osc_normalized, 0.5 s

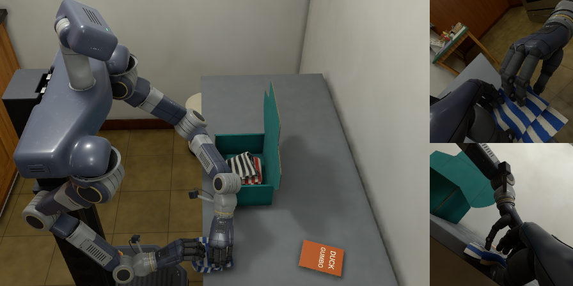R 314 -168 815, 83 17 -53, 52 11 85, 27, tips 15 27 124, 21 68 125, 4 70 125, -13 66 122, -27 68 110. L 373 -173 818, -1 -3 -100, 20 98 -3, 47, tips 15 -16 125, 20 -78 125, 4 -78 125, -13 -78 122, -28 -80 109. Base. Camera 351 -947 2044, 2 72 -69, 100 -3 0

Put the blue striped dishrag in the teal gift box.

[0.001, 0.000, 0.004, 0.000, 0.000, 0.000, 0.61, -0.002, 0.029, 0.000, 0.000, -0.035, 0.002, 0.000, -0.028, 0.000, 0.000, -0.032, 0.000, -0.001, -0.031, 0.000, 0.000, 0.000, 0.000, 0.000, 0.000, 0.000, 0.02, -0.003, 0.006, -0.003, 0.007, 0.000, 0.006, 0.001, 0.006, -0.001, 0.000, 0.000, 0.000, 0.000, 0.000, 0.000, 0.000, 0.000, 0.000]
